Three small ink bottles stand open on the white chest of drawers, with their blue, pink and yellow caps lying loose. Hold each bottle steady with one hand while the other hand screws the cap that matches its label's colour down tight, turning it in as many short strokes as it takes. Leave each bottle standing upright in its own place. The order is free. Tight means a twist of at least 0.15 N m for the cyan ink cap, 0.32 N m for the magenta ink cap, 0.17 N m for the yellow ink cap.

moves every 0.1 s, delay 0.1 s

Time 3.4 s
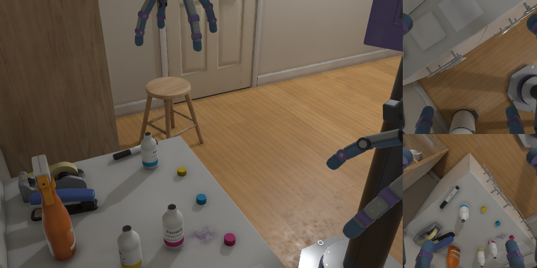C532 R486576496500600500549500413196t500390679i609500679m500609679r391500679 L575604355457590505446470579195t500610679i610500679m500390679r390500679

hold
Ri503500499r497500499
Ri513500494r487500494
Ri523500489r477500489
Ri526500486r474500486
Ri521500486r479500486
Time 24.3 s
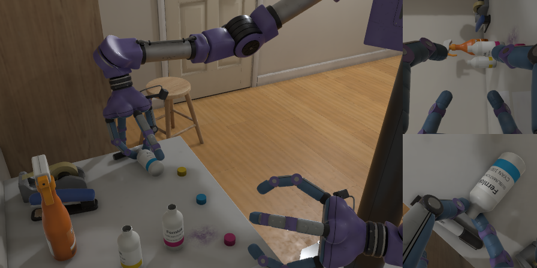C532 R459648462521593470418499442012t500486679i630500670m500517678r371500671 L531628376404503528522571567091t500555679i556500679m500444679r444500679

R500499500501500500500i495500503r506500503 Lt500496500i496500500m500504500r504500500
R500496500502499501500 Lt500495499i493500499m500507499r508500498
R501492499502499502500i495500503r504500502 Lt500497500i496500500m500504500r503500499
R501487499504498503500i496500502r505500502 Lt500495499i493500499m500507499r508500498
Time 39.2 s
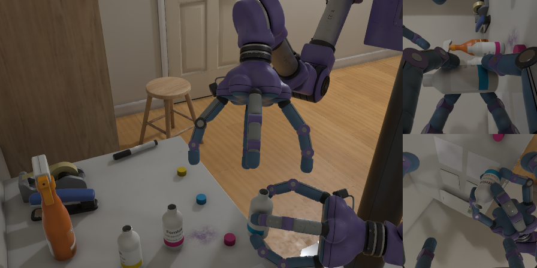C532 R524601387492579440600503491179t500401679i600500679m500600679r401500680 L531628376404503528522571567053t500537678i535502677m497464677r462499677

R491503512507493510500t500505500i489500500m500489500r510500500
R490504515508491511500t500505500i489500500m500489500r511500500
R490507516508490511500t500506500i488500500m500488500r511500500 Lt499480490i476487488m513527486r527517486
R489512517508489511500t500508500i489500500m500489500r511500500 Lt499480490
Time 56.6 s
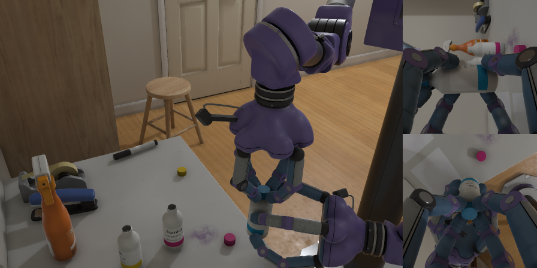C532 R531611377500600500578500562019t500480677i519499677m501518677r482500677 L531628377404503528522570567054t500537678i536501677m498463678r462499678

R500499500500549500500 Lt498480491
R500500500500549500500 Lt498480490
R500500500500549500500 Lt498480490
R500499500500549500500 Lt498480490
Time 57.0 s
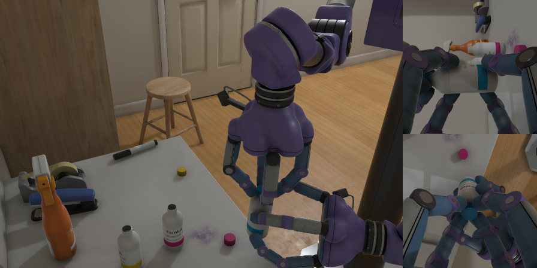C532 R531611377500600500600500494019t500480676i519499677m501518677r482500677 L531628377404503528522571567054t500537678i536501678m498463678r462499677

R500499500500549500500 Lt498480491
R500499500500549500500 Lt498480491
R500499500500549499500 Lt498480491
R500499500500549499500 Lt498480491
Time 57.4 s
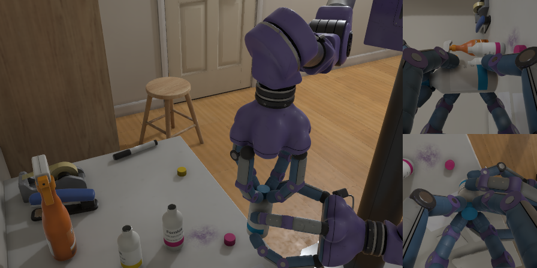C532 R531611377499600500564500423019t500480676i519499677m501518677r482500677 L531628377404503528522571567054t500537678i536502678m498463678r462498677

R500499500500549499500 Lt498480490
R500500500500549500500i475502484r524499485 Lt498480491
R500500500500549500500 Lt498480491
R501499500500542499500 Lt498480491
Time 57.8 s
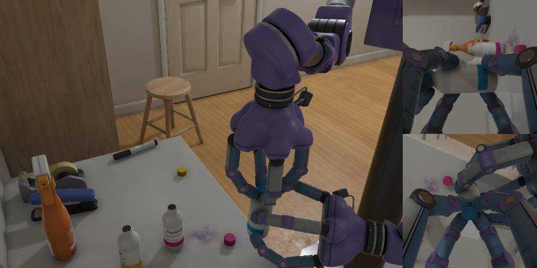C532 R530611377499600500496500400019t500480676i519499677m501518677r482501677 L531628377404503528522571567054t500537678i536502678m498463678r462498677

R501499500500532499500 Lt498480491
R500499500500526500500 Lt498480490
R501499500500524500500 Lt498480491
R501499500500523499500 Lt498480491
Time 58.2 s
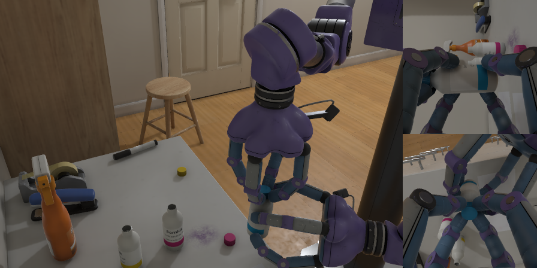C532 R530611377499600500447500415019t500480676i519500677m501518677r482500677 L531628377404503528522571567054t500537678i536502678m499463678r462498677

R500499500500523499500 Lt498480491
R500499500500523500500i475504484m498476485r523497485 Lt498480490
R501499500500524500500 Lt498480491
R501499500500524500500 Lt498480491
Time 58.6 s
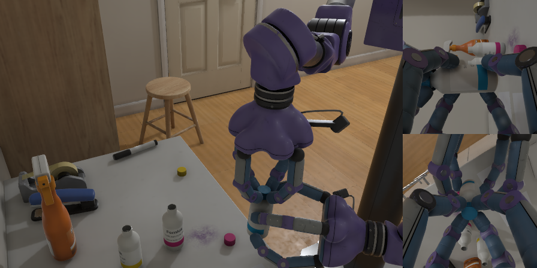C532 R530611377499600500421500439018t500480676i519498677m502517676r482502676 L531628377404503528522571567054t500537678i536501677m498463678r462498677

R501499500500523500500i474507483m496477485r523495486 Lt498480491
R501499500500523499500 Lt498480491
R501499500499524499500i474508483m494477485r522493486 Lt498480490
R500499500499520500500 Lt498480490
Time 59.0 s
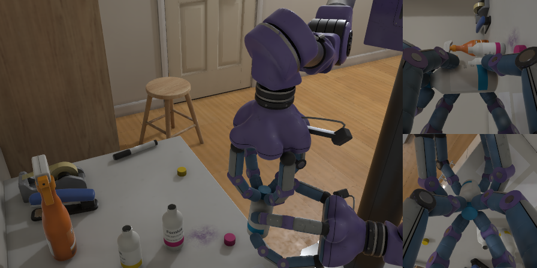C532 R531611377499600500405500469018t500480676i519497677m503517676r483503676 L531628377404503529522571567054t500537678i536501677m498463678r462498677

R500499500500514500500 Lt498480491
R501499499500510500500i474509483m492477486r522491486 Lt498480491
R500500500500496500500 L500500500500500500500t498480491
Lt498480491
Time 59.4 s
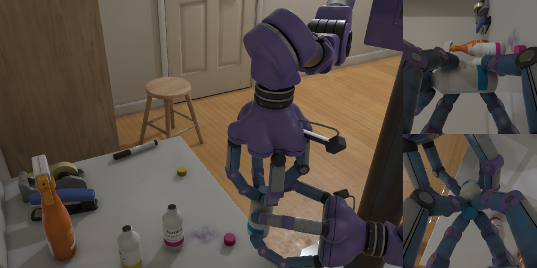C532 R530611377499600500400499491018t500480676i519498677m504517676r483503676 L531628377404503529522571567054t500536677i536501677m498463678r462498678

Rt501515491i474510483m491478486r522490487 Lt498480491
Lt498480491
Lt498480491
Rt500508496i486504493m496488494r512496494 Lt498480491
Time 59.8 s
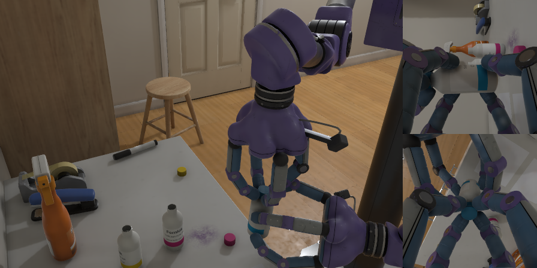C532 R530611377499600500401499484018t500480676i519499677m503517676r482502677 L531628377405503530523571567054t500536677i536501677m498463678r462498678

Rt500499500i500499500m501500500r501500500 Lt498480491
Rt500498500i502500500m500502500r498500500 Lt498480491m517529484
Rt500497500i503501500m499503500r497499500 Lt498480491
Ri502502499 Lt498480491
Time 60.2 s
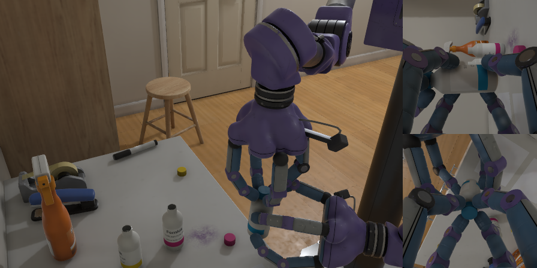C532 R530611377499600500401499484022t500477677i522497678m504519677r481504677 L531628377404503529523571567054t500536678i536501677m498463678r462499678

Lt498480491
Rt500501500 Lt498480490
Lt498480490
R500497500499499499500t500500501i502500500m499504500r497499500 Lt498480490
R500493500498498498500t500497501i503501501m498505501r495499501 Lt498480491
R499488501496495496500i503501501m498505501r495499501 Lt498480491
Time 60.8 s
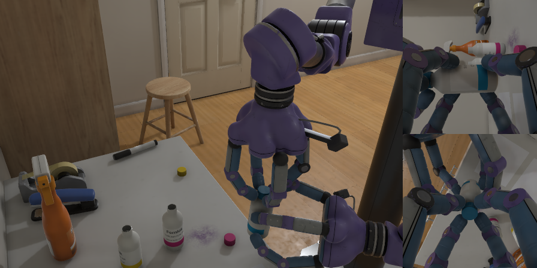C532 R531611377500600500401500484024t500477677i523499677m503521677r479502677 L531628377404503529522571567054t500537678i536501677m498463678r462499678

R499484502492491494500t500497501i503501501m499504501r496499501 Lt498480491
R498484503489488493500t500498501m499503501 Lt498480491
R497486503487487492500 Lt498480491
R498490502488488492500i501500501 Lt498480491
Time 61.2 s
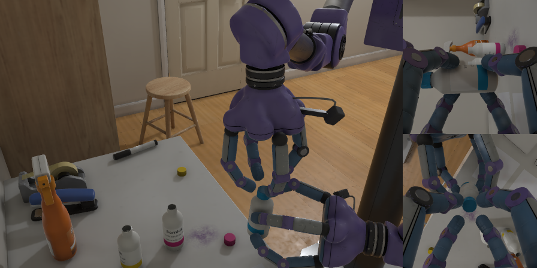C532 R531605377506599491403504475033t500474678i527500678m501526678r473501678 L531628377404503529522571567054t500537678i536501677m498463678r462499678

R498493502490490494500 Lt498480491
R499496501493493496500 Lt498480491i476483488
Lt498480491
Lt498480490
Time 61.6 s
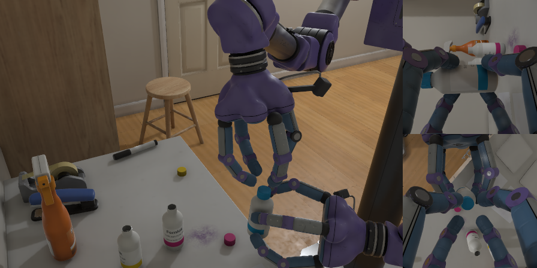C532 R530601378519595476410507457035t500473679i528500679m500527678r473501678 L531628377404503529522571567054t500537678i536501677m498463678r462499678

Lt498480490
Lt498480491
Rt500495502i506500502m500505502r493499503 Lt498480491
Rt500476507i533500508m500524507r465499509 Lt498480491
Rt500452507i577500502m500553507r433500505 Lt498480491
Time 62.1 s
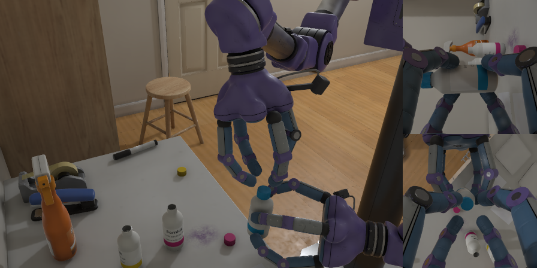C532 R530601377519595476410507457041t500469680i532500680m500530680r469500680 L531628377404503529522571567054t500537678i536501677m498463678r462499678

Rt500434500i596500485m500562502r399500481 Lt498480491
Rt500450496i583500471m500558494 Lt498480491
Rt500467492 Lt498480491
Rt500485495r484500489 Lt498480491
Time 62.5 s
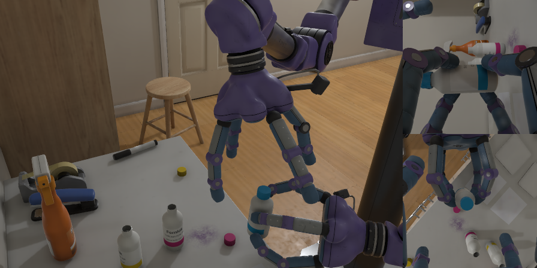C532 R530601378519595476410507457179t500401683i635500667m500599683r368500669 L531628377404503529522571567054t500537678i536501677m498463678r462499678

Rt500492497i505500496m500506497r490500492 Lt498480491
Ri504500496r492500493 Lt498480491
Rt500504500i503500497m500497499 Lt498480491
R500500500499499500500t500515500m500488500 Lt498480491
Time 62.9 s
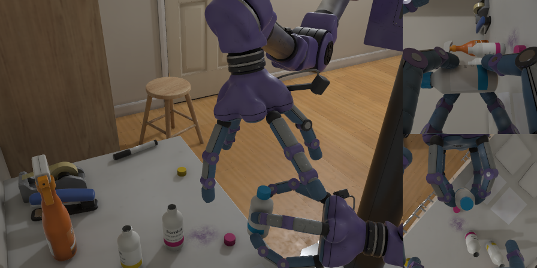C532 R530601378519595476410507457196t500390679i644500659m500609679r356500659 L531628377404503529522571567054t500537678i536501677m498463678r462499678

Rt500513500m500488500 Lt498480491
R499501501498499499500t500509500m500489500 Lt498480491
R499501501497498499500t500505500m500489500 Lt498480491
R499501501497497499500t500505500m500489500 Lt498480491
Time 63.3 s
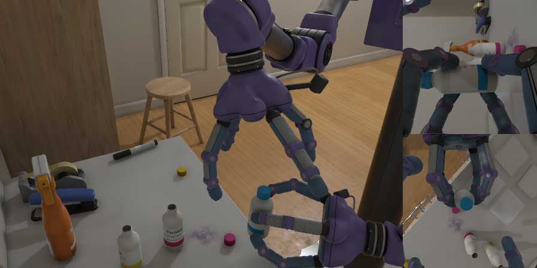C532 R530601378520594474411507455170t500405679i646500657m500595679r356500659 L531628377404503529522571567054t500537678i536501677m498463678r462499678

R500500501497497498500t500505500m500489500 Lt498480491
R500501501497497498500t500507500m500489500 Lt498480491
R499501501496497499500t500508500m500489500 Lt498480491
R499501501496497499500t500508500m500488500 Lt498480491
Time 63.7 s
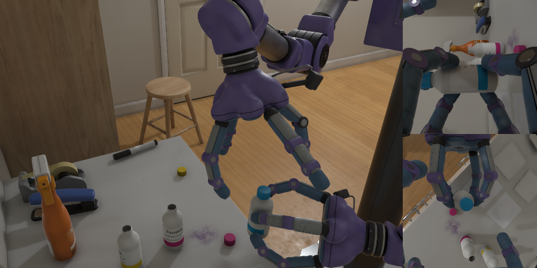C532 R530601378523593470413506451148t500413679i646500657m500581679r356500659 L531628377404503529522571567054t500537678i536501677m498463678r462499678

R499501501496497498500t500508500m500488500 Lt498480491
R499501501496497498500t500508500m500488500 Lt498480491
R499501501497497499500t500508500m500488500 Lt498480491
R499501501497497499500t500508500m500488500 Lt498480491
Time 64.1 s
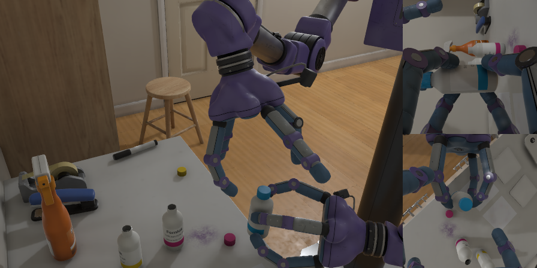C532 R530601378526590466415505447123t500423679i646500657m500566679r356500659 L531628377404503529522571567054t500537678i536501677m498463678r462499678

R499501501496497499500t500508500m500488500 Lt498480491
R499501501496497499500t500511500m500488500 Lt498480491
R499501501496497499500t500512500m500487500 Lt498480491
R500501500496497499500t500512500m500487500 Lt498480491
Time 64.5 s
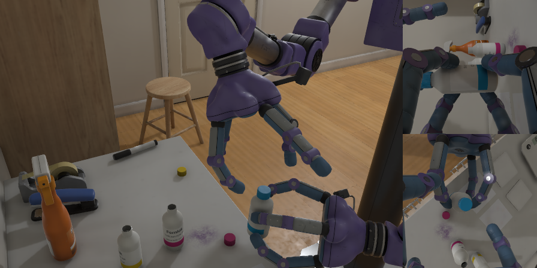C532 R529602378529588463418503443097t500435679i646500657m500552679r356500659 L531628377404503529522571567054t500537678i536501677m498463678r462499678

R499501501496497499500t500513500m500494500 Lt498480491
R499501501497497499500t500513500m500495500 Lt498480491
R499501501497497499500t500513500 Lt498480491
R500501501497498499500t500503499i499500501m500493498r499500499 Lt498480491
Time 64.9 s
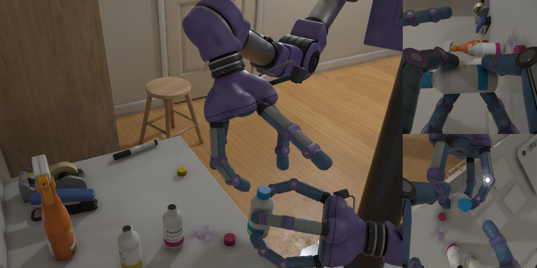C532 R529602379532586460421501439071t500452679i646500657m500542679r356500659 L531628377404503529522571567054t500537678i536501677m498463678r462499678

R499501501498499499500t500503500i500500501m500499500r498500498 Lt498480491
Rt500505498i499500501m500495498r499500498 Lt498480491
Rt500510497i495500504m500490496r501500501 Lt498480491
Rt500502500i500500499m500502500r496500496 Lt498480491
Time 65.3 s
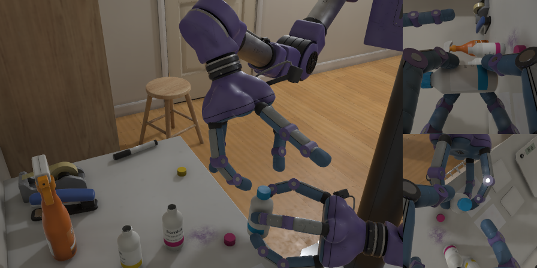C532 R529602379534584458422500438059t500459678i645500659m500537678r358500661 L531628377404503529522571567054t500537678i536501677m498463678r462499678

Ri505500496r495500496 Lt498480491
Rt500499502i506500494m500502503 Lt498480491
R501501499t500503501 Lt498480491
R501504499t500504500 Lt498480491
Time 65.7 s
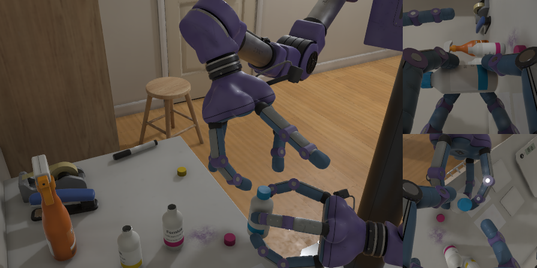C532 R529602379534584458422500438058t500460679i642500661m500538679r355500658 L531628377404503529522571567054t500537678i536501677m498463678r462499678

R501507499t500505500m500495500 Lt498480491
R501509499t500505500m500494500 Lt498480491
R501511499t500505500m500494500 Lt498480491
R501512499t500505500m500494500 Lt498480491
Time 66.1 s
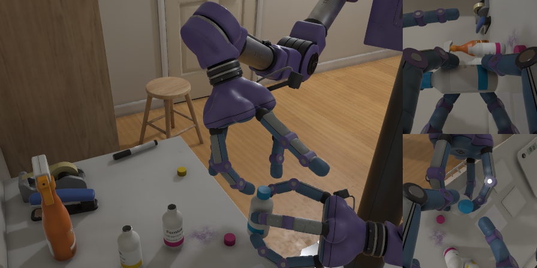C532 R529605378534584458422500438046t500467679i640500662m500532679r354500658 L531628377404503529522571567054t500537678i536501677m498463678r462499678

R501511499t500505500m500494500 Lt498480491
R501510498t500505500m500494500 Lt498480491
R501508498t500505500m500494499 Lt498480491
R501506499t500505500m500494499 Lt498480491
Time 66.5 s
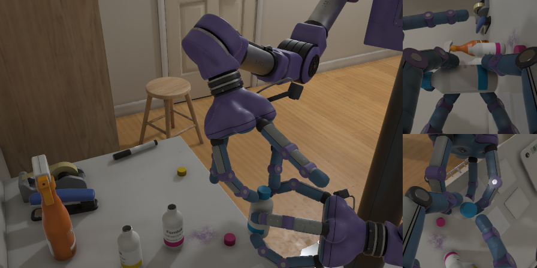C532 R530610378534584458422500438033t500473679i640500662m500525679r354500658 L531628377404503529522571567054t500537678i536501677m498463678r462499678

R500503500t500505500m500494500 Lt498480491
Rt500505500m500495500 Lt498480491
Rt500505500m500495500 Lt498480491
Rt500502499m500497498 Lt498480491
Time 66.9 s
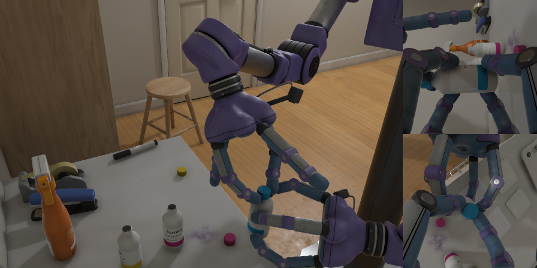C532 R530611377534584458422500438022t500478679i640500662m500520680r354500658 L531628377404503529522571567054t500537678i536501677m498463678r462499678

Rt500507496i503500497m500489494r503500503 Lt498480491
Rt500512493i499500501m500482489r507500506 Lt498480491
Rt500514492i496500503m500479488r507500506 Lt498480491
Ri494500504r508500506 Lt498480491
Ri494500504r508500506 Lt498480491
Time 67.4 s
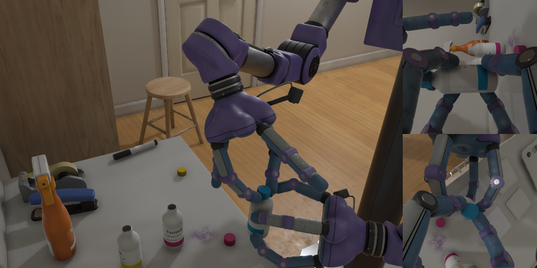C532 R530611377534584458422500438019t500480679i638500664m500518678r358500661 L531628377404503529522571567054t500537678i536501678m498463678r462498678

Ri497500502r508500506 Lt498480491
R500500500r508500505 Lt498480491
Ri502500498r508500505 Lt498480491
Rr507500504 Lt498483493i478486490m514525487r524514489
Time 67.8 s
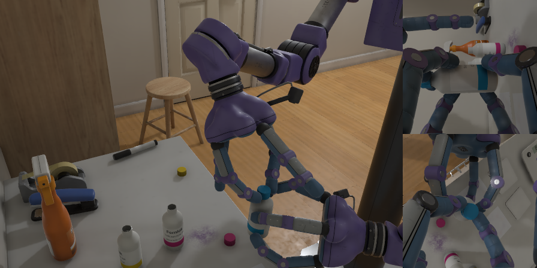C532 R530611377534584458422500438018t500480678i627500672m500518678r367500668 L531628377404503529522571567054t500537678i536501678m498463678r462499678

Ri503500498r508500504 Lt499493498i491496497m504511496r510504497
Lt500501500i501500500m500499500r499500500
Rr506500503 Lt500503500i503500500m500497500r497500500
Rr506500503 Lt500504500i505499500m501496500r496501500
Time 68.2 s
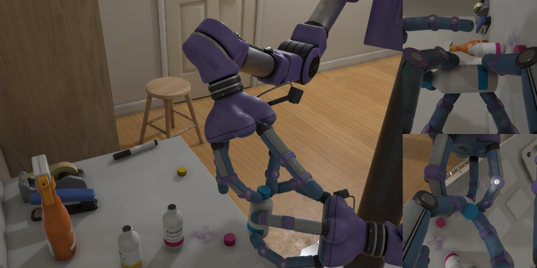C532 R530611377534584458422500438018t500480678i624500674m500518678r377500674 L531628377404503529522571567055t500537678i536502678m498463678r461498678

Lt500515500i516498500m502485500r485503500
Lt500519500i520497500m503481500r481503500
Lt500513500i514498500m502487500r488502500
Lt500504501i505499501r496500501
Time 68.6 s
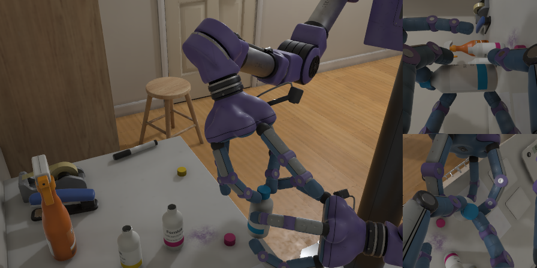C532 R530611377534584458422500438018t500480678i626500673m500518678r384500677 L531628377404503529522571567083t500552679i550501678m499449678r448499678

Lm500500501
Lt500499500
R495500502 Lr501500500
R489500504
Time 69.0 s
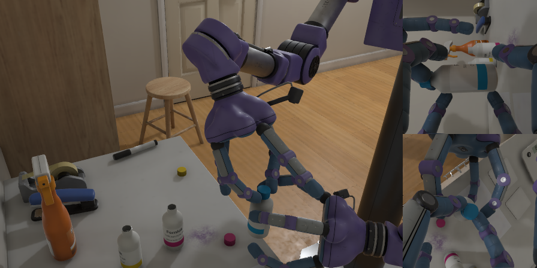C532 R530611378534584458422500438018t500480678i626500673m500518678r384500677 L531628377404503529522571567092t500556679i556500679m500444679r444500679

R481500506
R475500508500501500500
R471500512499504500500
R472500516499507500500
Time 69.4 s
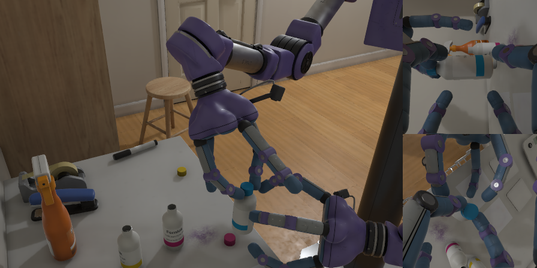C532 R522611380533584458421500438018t500480678i626500673m500518678r384500677 L531628377404503529522571567092t500556679i555500679m500444679r444500679

R475501519500511500500
R479501521500515500500
R483501523500518500500
R485501524500519500500
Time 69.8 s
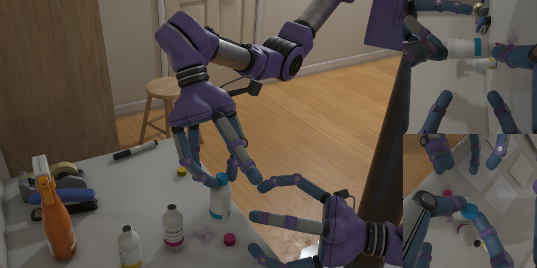C532 R510612389525584452411500454018t500480678i626500673m500518678r384500677 L531628377404503529522571567092t500556679i555500679m500444679r444500679

R486501523500519500500
R486501523500519500500
R485501524500519500500
R485501524500519500500
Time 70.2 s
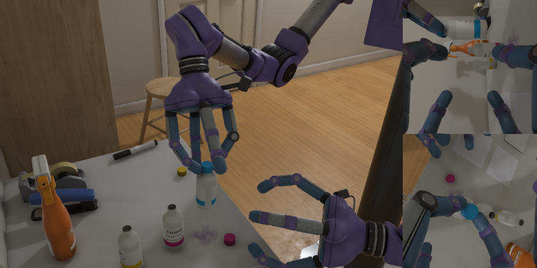C532 R504612399510584447402500481018t500480678i626500673m500518678r384500677 L531628377404503529522571567092t500556679i555500679m500444679r444500679

R485501523500518500500
R485501523500518500500
R486501523500519500500
R486501523500519500500
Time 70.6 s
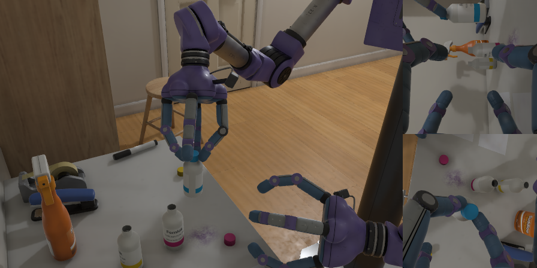C532 R497612409495584446400500509018t500480678i626500673m500518678r384500677 L531628377404503529522571567092t500556679i555500679m500444679r444500679

R486502523500519500500
R485503523501519500500
R485504524501519500500
R485504523500519500500
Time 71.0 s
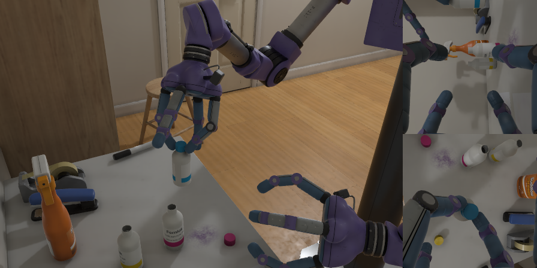C532 R490613419480584450407500537018t500480678i626500673m500518678r384500677 L531628377404503529522571567092t500556679i555500679m500444679r444500679

R485504523500519500500
R485504523500519500500
R486505523500519500500
R485505522501519500500
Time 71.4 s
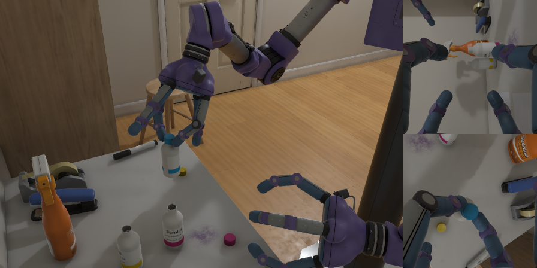C532 R484615429467584457421501562018t500480678i626500673m500518678r384500677 L531628377404503529522571567092t500556679i555500679m500444679r444500679

R485505522501519500500
R485505522501520501500
R485505523500520501500
R485505522500519500500
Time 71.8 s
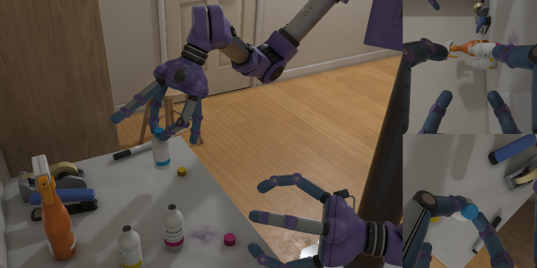C532 R478617438457584467440500580018t500480678i626500673m500518678r384500677 L531628377404503529522571567092t500556679i555500679m500444679r444500679

R485508522501518500500
R487511520501517500500
R489514517500514501500
R491516514500512501500
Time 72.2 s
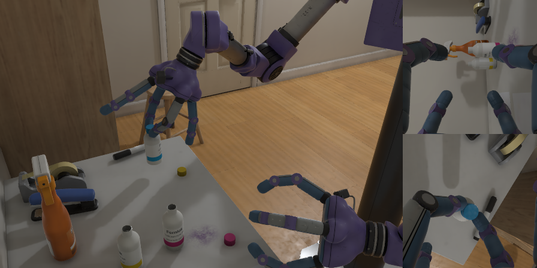C532 R471621449450584481466501594018t500480678i626500673m500518678r384500677 L531628377404503529522571567092t500556679i555500679m500444679r444500679

R494516509501508500500
R496515505501505500500
R498512503
R499507501
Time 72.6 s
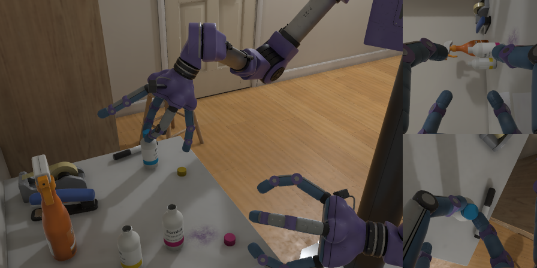C532 R468628453448584487476500597018t500480678i626500673m500518678r384500677 L531628377404503529522571567092t500556679i555500679m500444679r444500679

hold
R500502500500500500500
hold
R500502500
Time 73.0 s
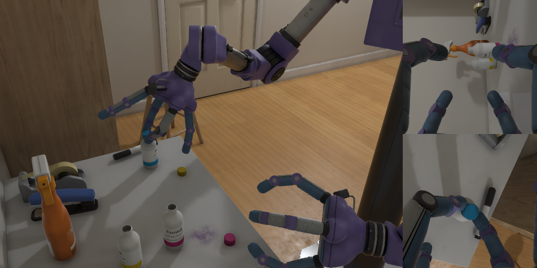C532 R468628453447584487476500597018t500480678i626500673m501518678r384500677 L531628377404503529522571567092t500556679i555500679m500444679r444500679

R500500500
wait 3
Rm499481490
Rt500506497i501500499m500491496
Rt500499500i501500500m501500500
Rt500497500i501500500m500502500
